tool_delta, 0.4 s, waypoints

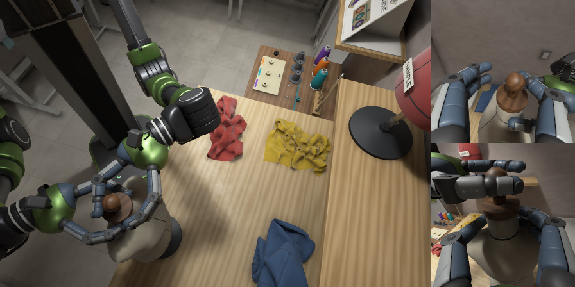R -167 469 88, 99 13 -2, -2 0 -100, 46, tips 0 -33 145, 12 29 146, -12 32 146. L -151 412 71, -28 9 -96, -96 0 28, 44, tips 0 33 146, 12 -28 147, -12 -28 147. Camera 926, 3 89 45, 100 -3 0

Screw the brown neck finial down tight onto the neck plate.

R499501497500500501485t500525493i500481494m500480495 L501521468499500500496t500496500i500500500m500501500
